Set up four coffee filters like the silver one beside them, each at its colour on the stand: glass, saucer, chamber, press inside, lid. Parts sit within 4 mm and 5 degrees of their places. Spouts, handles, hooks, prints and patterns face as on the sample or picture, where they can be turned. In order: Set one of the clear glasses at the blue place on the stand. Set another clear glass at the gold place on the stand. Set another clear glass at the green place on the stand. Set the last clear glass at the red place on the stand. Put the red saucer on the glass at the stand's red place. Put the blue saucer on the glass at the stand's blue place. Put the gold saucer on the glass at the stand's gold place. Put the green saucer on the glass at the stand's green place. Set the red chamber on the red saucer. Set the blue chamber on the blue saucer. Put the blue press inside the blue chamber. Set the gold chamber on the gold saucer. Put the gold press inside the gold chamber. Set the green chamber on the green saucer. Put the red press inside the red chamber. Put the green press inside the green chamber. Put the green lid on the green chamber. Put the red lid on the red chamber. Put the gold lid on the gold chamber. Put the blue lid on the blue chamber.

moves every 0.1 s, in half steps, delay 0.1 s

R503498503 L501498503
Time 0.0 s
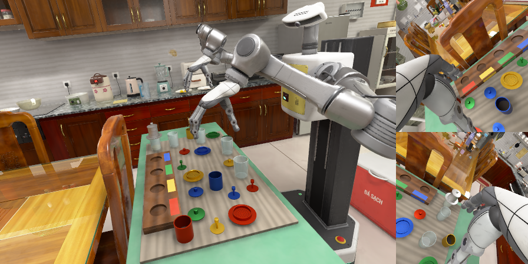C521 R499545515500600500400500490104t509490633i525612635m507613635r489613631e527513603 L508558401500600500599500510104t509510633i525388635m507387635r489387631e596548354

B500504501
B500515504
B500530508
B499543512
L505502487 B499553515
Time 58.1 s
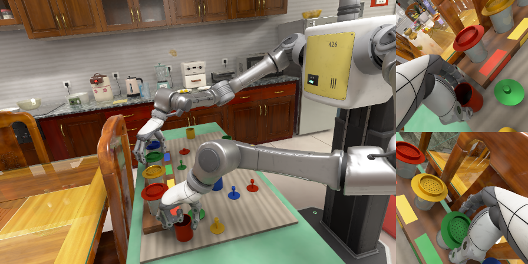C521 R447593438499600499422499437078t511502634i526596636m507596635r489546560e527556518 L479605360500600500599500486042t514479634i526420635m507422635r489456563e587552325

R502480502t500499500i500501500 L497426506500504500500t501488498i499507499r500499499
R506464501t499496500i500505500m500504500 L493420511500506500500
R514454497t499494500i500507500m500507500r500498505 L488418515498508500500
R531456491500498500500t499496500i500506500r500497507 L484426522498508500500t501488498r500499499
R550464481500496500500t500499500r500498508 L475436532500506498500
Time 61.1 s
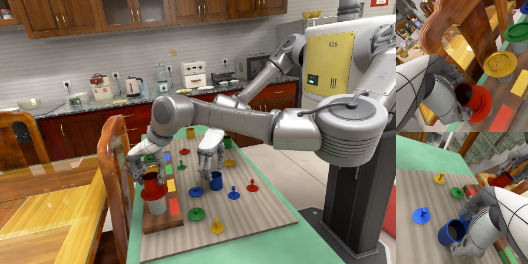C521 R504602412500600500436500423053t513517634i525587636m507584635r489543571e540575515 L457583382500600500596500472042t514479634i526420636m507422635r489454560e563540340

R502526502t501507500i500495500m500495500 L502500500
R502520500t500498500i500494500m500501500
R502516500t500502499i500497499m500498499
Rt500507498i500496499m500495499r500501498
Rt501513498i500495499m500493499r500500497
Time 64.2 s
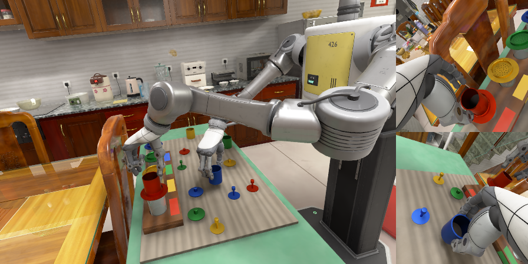C521 R504600413500600500436500423042t514521634i526579635m507578635r489546560e540575515 L457575382500600500596500472055t513485634i525414636m507414635r489456571e563536339

R460458538500502500500 L529474509500502500500t502490500i500510500m500510500
R440456554500506500500 L549486515500506502500t502490500i500511500m500511500
R429458563500508500500 L566502519500508502500t501492500i500506500m500505500
R425460569500508500500 L580516520502510502500t500498500i500504500m500504500
R425462571500508500500e480460542 L590526523502512502500t500498500m500502500e552522459
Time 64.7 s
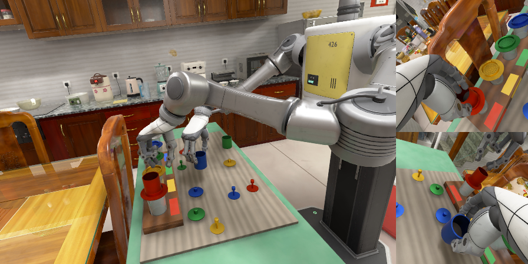C521 R490590425500600500433500426042t514521634i526579635m507578635r489546560e535569522 L469572385498600500595502468028t515471634i525427636m507427635r489456571e568536333

R423464571500510502500e480460540 L594534526502514502500t500498499i500504499m500503499
R421466570500510502500 L594536526502516502500t500500501i500501500m500501500
R423470571500510500500 L592540525502516502500t499500500i500501500
R421470570500510500500 L590542525504516502500t500496499i500502499m500502499r500500499
R421472570502510502500 L588544523504516502500t500499500i500499500m499500500r500500501
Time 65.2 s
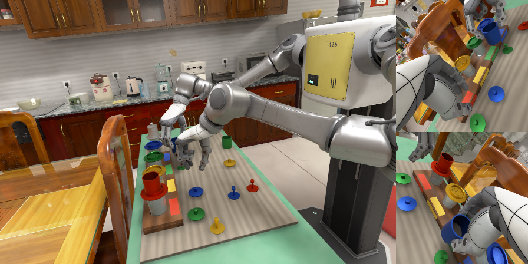C521 R469581443500600500427500432042t514521634i526579635m507578635r489546560e531559532 L492581391495600502590506456025t515471634i525430636m507429635r489456571e583544323

R423474571502510502500 L588546523502516502500
R423476571500510502500 L584550521502516500500m500499501
R425482569500508500500 L578552522502514500500
R433490562500508502500 L563548516502510500500
R445498549500506502500 L547544513502508502500
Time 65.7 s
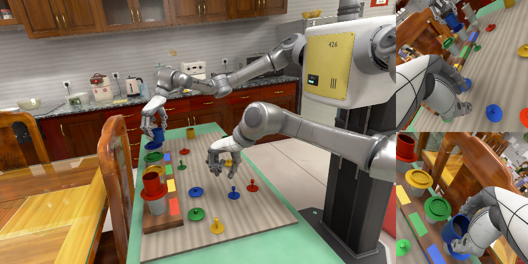C521 R448576461500600500422500438042t514521634i526579635m507578635r489546560e527550537 L513594396493600505583508445025t515470634i525429635m507429635r489456572e599552318

R465510533 L529534509
R482514518 L516524506500504500500
R495512510 L506512503
R502504504500502502500
hold
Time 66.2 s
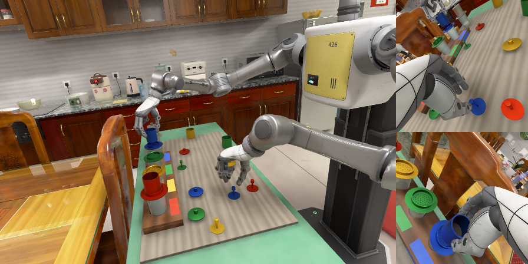C521 R441578467500600500420500439042t514521634i526579635m507578635r489546560e527548537 L518601398492600505581509442025t515470634i525429635m507429635r489456572e605557318

L502498500
hold
hold
R502498500 L502500500
R502498498
hold
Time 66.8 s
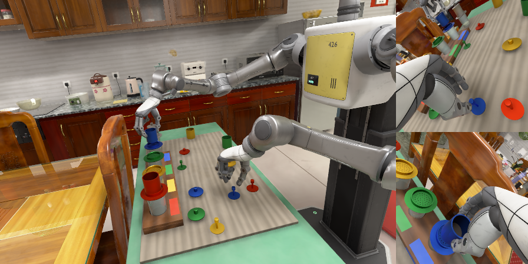C521 R441578467499600500420499440042t514521634i526579635m507578635r489546560e527549538 L518601397493600505581509442025t515470634i525429635m507429635r489456572e605557318

L502498500
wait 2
R502502504 L502510502t501496500i500504500m500504500
R501508506500500498500 L502522502t501494500i500505500m500505500
R502512504 L502528500i500505500m500505500
R502516502 L502528500t501495500i500506500m500506500
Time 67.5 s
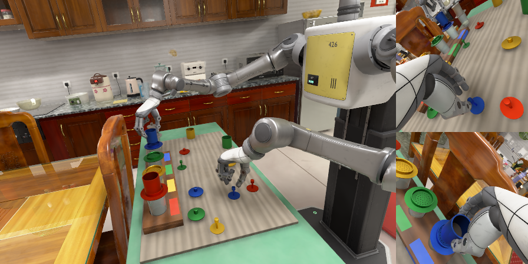C521 R441579467500600500420500440042t514521634i526579635m507578635r489546560e527549538 L518604398493600505581509442019t516467634i525432636m507432636r489456572e606558318

R502516500 L502522502t501496500i500505500m500505500
R502514500 L502514502t501496500i500506500m500506500
R502510500 Lt501496500i500506500m500506500
R502506500 Lt500501500i500501500m500506500
Lt500498499i500502499m500501499r500500499
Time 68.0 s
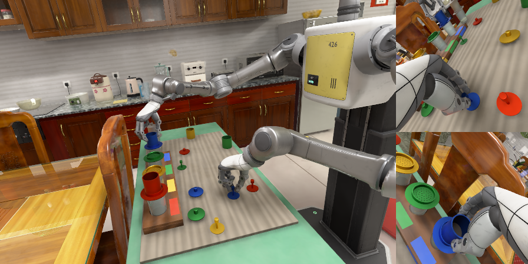C521 R441584467500600500420500440042t514521634i526579635m507578635r489546560e528551537 L518609398492600505581509442006t517461635i526439636m507440636r489456572e607561319

Lt501492497i499504498m500502498r500500498
Lt501489497r500500497
Lt501491497m500503498r500500497
Lt501492498r500500497
Lt501492498i499505498r500500497
Rt502509499i499496499m500496499 L502496502r500500497
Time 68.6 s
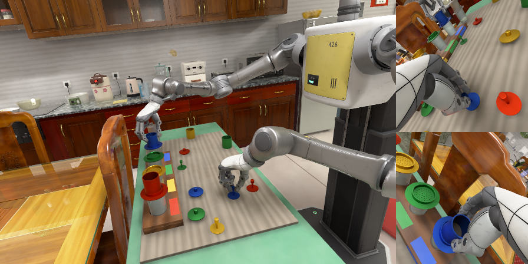C521 R441584467500600500420500440042t514521634i526579635m507578635r489546560e528551537 L518609397493600505581509442004t517460634i526440636m507441635r489456568e607561319

Rt501503500i500499500m500499500 L502486502t501491497r500500497
Rt500499500i500501500m500501500 L498472504t501491497m499504498r500499497
L484456517500498500500t501491497r500499497
R502498502t500499500i500501500m500501500 L469446531500496502500t501491497i498506498r500499497
R502486502i500501500m500501500 L451442549500494502500t501491497
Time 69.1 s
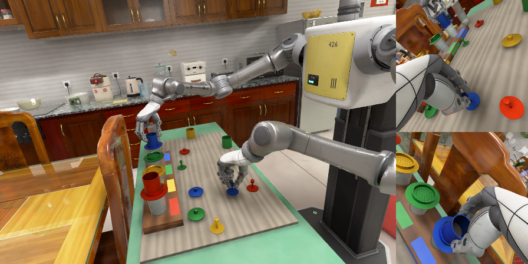C521 R441584467500600500420500440045t513519634i526580635m507579635r489546560e528551537 L517604399492600505581509442003t517460634i526440635m507441635r489455563e604559319

R502468502t500497500i500503500m500503500 L438444560502490504500t501491497m500503499r500499498
R505448509t499494500i500506500m500508500r500499503 L431446565502488504500t501491497i499507498
R512438517t499491500i500509500m500510500r500498506 L429450567502488504500t501490497r500499499
R524446537500502500500i500509500m500509500r500497507 L429452569501488506500t501490497m500504498
R535464556500504500500r500499506 L429456569501488506500t500490497
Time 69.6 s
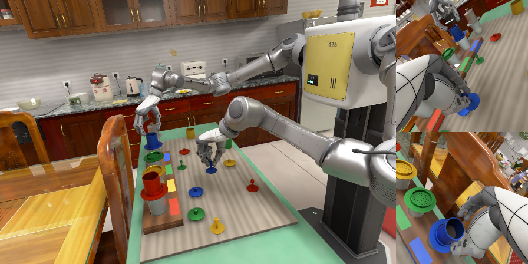C521 R442575469500600500420500440058t512513634i526587635m507587635r489545563e527547539 L500590413490599506585512449003t517459634i526440636m507442635r489454560e584560332

R544488579500506500500r500500505 L427458569501486506500t500490497i498507497e422490575
R553508592500506500500 L426460571501486506500t500490497
R558526598500506498500r500500502 L426462571501486506500t500490497m500503499
R559534596500506498500 L427462571503486506500t500489497
R557540594500506498500 L425462569503486508500t500489497
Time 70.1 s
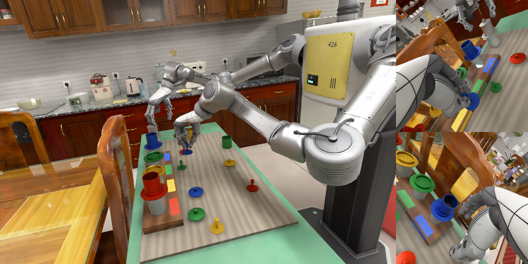C521 R453573488499600500417499444067t512509634i526593635m507592635r489544571e537550559 L480580432486599506590515460003t517460634i526440635m507442635r489454560e564557352

R557544592500508498500e570514579 L425464567501486508500t500489497
R557548592500508498500 L425466567501486506500t500490496
R555548590500506498500 L425468569503486506500t500490496
R555548590500506500500 L425470569503488508500t500490496
R554548586500506500500 L427474565501490506500t500490497e464456597
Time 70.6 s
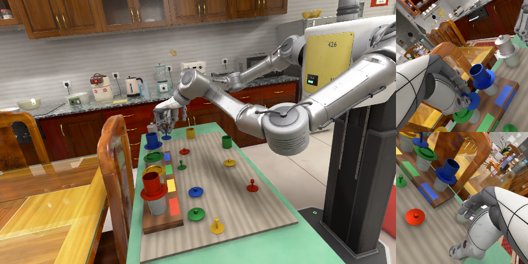C521 R467585513500600500414500449067t512509634i526593635m507592635r489544571e556554580 L460571451481598505594520472003t517459634i526440635m507442635r489454560e550551376

R549544575500504498500 L436484558501492506500t500490497e473458588
R540538562500504498500 L447492547501492506500t500490497
R528530543 L463506528t500490497
R518522524 L480512514t500490497
R509510509 L492510501t500490497
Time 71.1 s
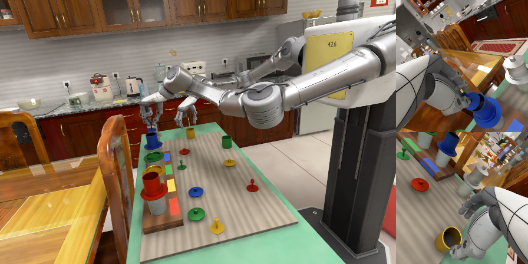C521 R478596532500600499412499453067t512509634i526593635m507592635r489544571e574554592 L444568465478597505595523479003t517460634i526440635m507442635r489454560e543541397

R504502500 Lt500489497
Lt500489497
Lt500490497
Lt500490496
Lt500490496
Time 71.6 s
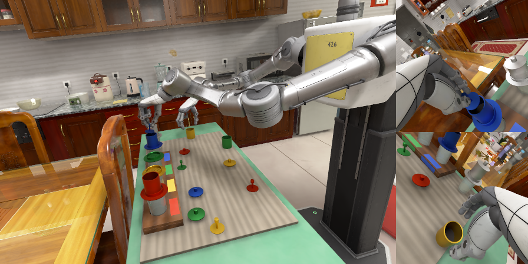C521 R479598533500600500412500453067t512509634i526593635m507592635r489544571e576555593 L443569466477597505595524479003t517460634i526440635m507442635r489454560e543542398

Lt500490496
R502496496 L504498496t500490497
Lt500490497
Lt500490497
Lt500489497
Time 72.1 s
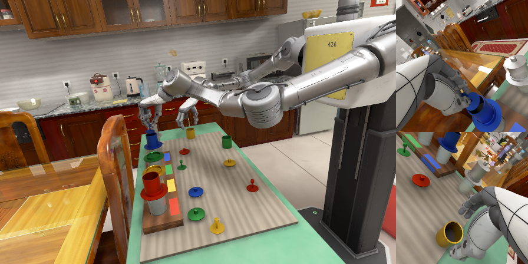C521 R479598533500600500412500453067t512509634i526593635m507592635r489544571e575555593 L443569466477597505595524479003t517460634i526440635m507442635r489454560e543542398

Lt500489497
R502506500t501503500i500496500m500496500 L502500498500498500500t500490497
R502520500t501507500i500493500m500493500 L500504500t500490497
R502532498502502500500t502509500i500490500m500490500 L500508500t500490497
R502534498t502511500i500489500m500490500 L502510498t500490497
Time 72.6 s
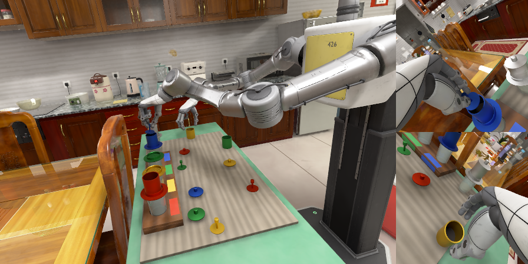C521 R479600533500600499412500453060t512512634i526589635m507588635r489544571e576556592 L442570466477597505595524480003t517460634i526440635m507442635r489454560e543542399

R502532498t502510500i500490500m500495500 L504510496t500489497
R502522498t501504500i500495500m500495500 L508506497t500489497
R504512498t500500499i500499500m500499500 L506508499498500496500t500489496
R504506498t500505499i499498499m500497499r500500499 L498512500497500486500t500490496
Rt500510499i499495499m500496499r500500497 L494520501496500481500t500490496
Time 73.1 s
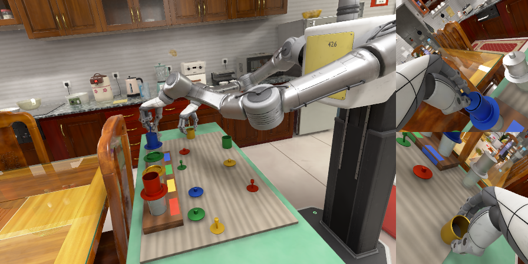C521 R479607533500600500411500454044t513520634i526580636m507579635r489544571e576559591 L443573465478597504595522480003t517459634i526440635m507442635r489454560e544543399

Rt501511499 L494528501496500481500t500490497
Rt501511498i499493499m500495499r500500497 L498526500497500488500t500490497
Rt501511498m499494499r500500497 L500516498499500494500t500490497
Rt500511498r500500497 Lt500489497
Rt500511499r500500497 Lt500489497
